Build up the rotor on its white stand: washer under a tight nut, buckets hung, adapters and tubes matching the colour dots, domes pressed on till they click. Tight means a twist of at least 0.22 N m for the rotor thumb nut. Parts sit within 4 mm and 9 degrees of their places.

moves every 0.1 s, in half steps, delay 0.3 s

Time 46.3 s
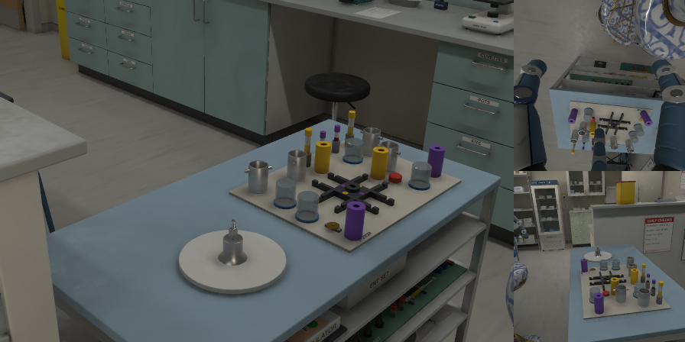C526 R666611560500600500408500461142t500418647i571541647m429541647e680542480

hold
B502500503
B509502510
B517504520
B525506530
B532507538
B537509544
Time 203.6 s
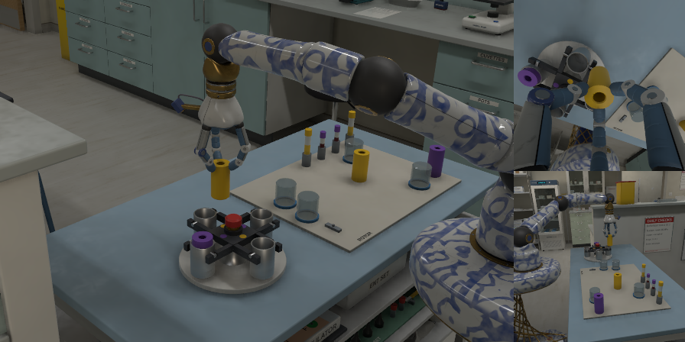C526 R481647556500600500571500570032t500476645i520512645m479512645e548588510

R492502489
hold
hold
hold
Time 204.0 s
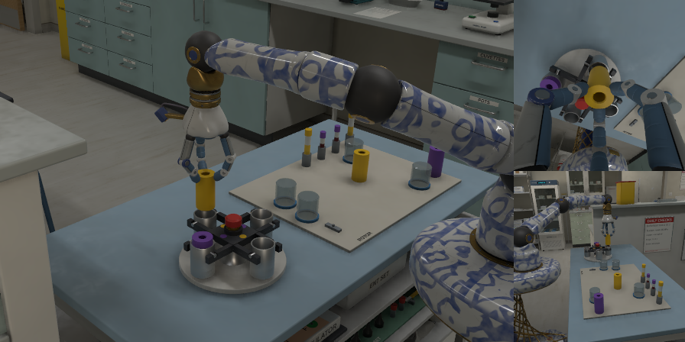C526 R476648550500600500571500570032t500476645i520512645m479512645e547591509

R501506503
R501516503498500499500
R500532500
R500544500
R500548500
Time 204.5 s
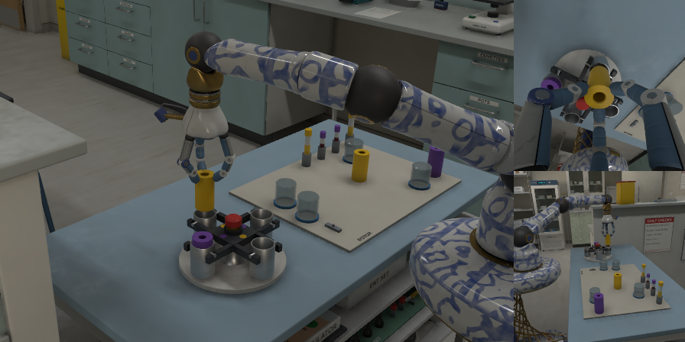C526 R476649550500600500571500570032t500476645i520512645m479512645e547591509

R502548501
R500548500
R500546500e494522490
R500532500e495518491
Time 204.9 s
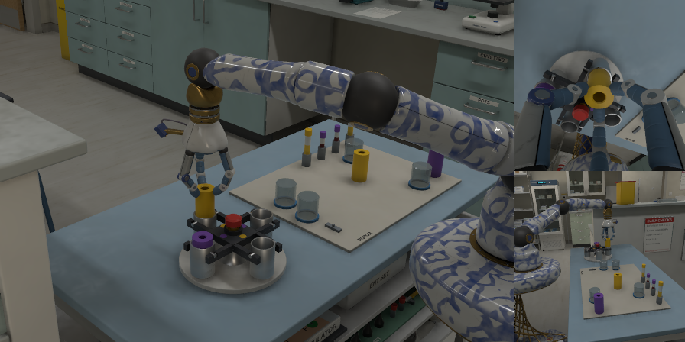C526 R476659550500600499571501570032t500476645i520512645m480512645e546594508

R502516501
R500506500m538477469
hold
hold
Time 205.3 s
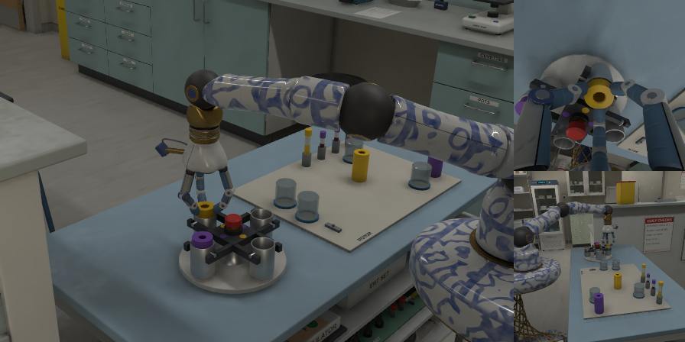C526 R476667550500600499571500570032t500476645i520512645m480512645e545598506

Rt500525487i470481479m531481479
Rt500509496i488493495m512493495
Rt500499500i500500501m500500501
Rt500499500i501500500m499501500
Rt500499500i501501500m499501500
Rt500499499i501501499m499501499
Rt500495500i505503500m496503500
Rt500493501i507504500m494503500
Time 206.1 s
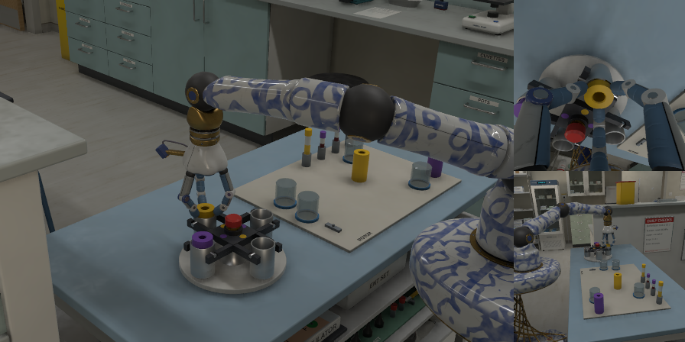C526 R476668550500600499571500570037t500473645i522513646m477513646e545598506

Rt500495502i506503501m495503501
hold
hold
hold
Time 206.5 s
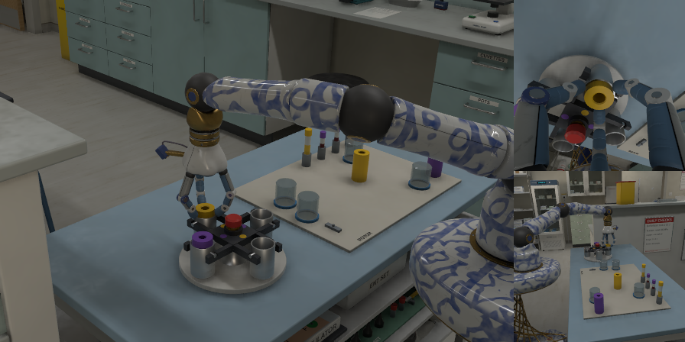C526 R476668550500600499571501570048t500468646i527516646m473516646e545598506

R504486502
R510472507t500498500i501501500m498501500
R528460524
R548456543m499501500
R565462555
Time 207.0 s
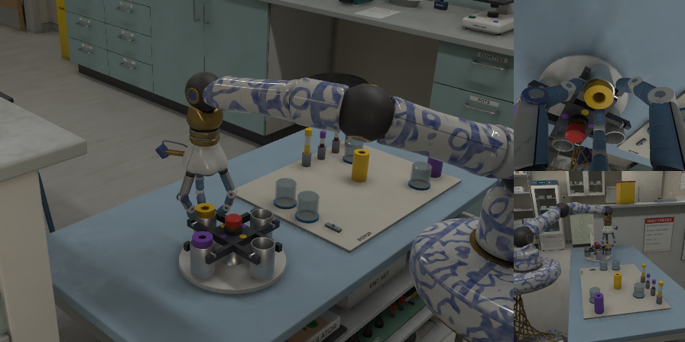C526 R476666550500600499571501570051t500467647i529517647m471517647e545596506

R574472564e518462500
R578482568
R582490570
R581494572
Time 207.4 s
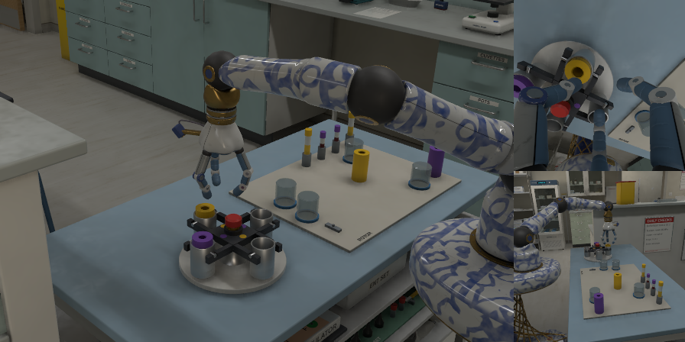C526 R488658560499600499571501570054t500465647i530518647m470518647e550586506

R581498572e512478521
R582502570e509484524
R582502570e509484528
R579504571e508486535
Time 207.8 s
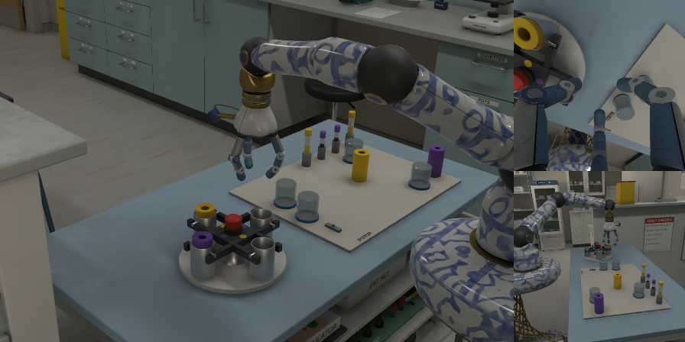C526 R506656575499600499571501571054t500465647i530518647m470518647e553580510

R579506571e508488539
R580508569e507492541
R580508569e508494544
R580510569e508496548
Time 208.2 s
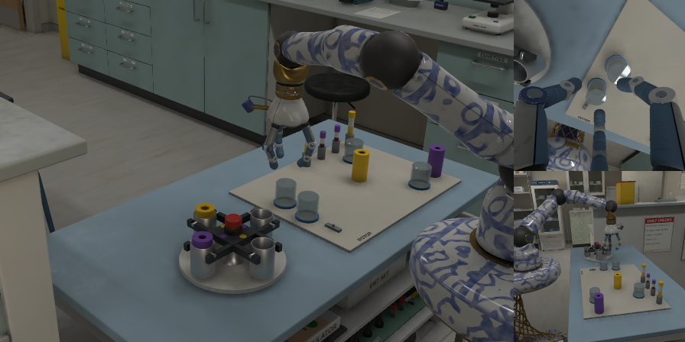C526 R524656590500600499571501571054t500465647i530518647m470518647e555576518

R580510569e510498553
R580512569e511500556
R580512569e512504559
R578512568503500499500e514508560
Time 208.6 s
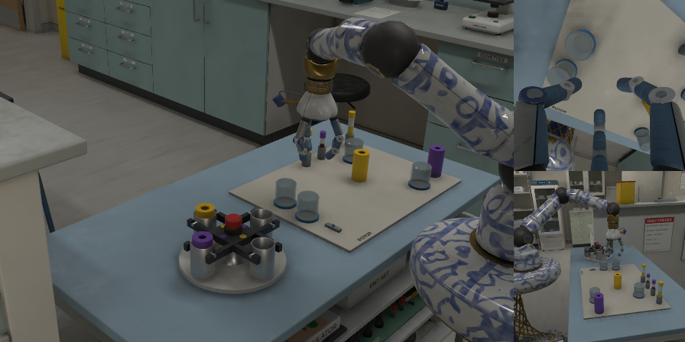C526 R542659605500600499571501571054t500465647i530518647m470518647e557575529

R579514566e516510561
R569512559e516510556
R558510550e514510549
R539508534e511510534
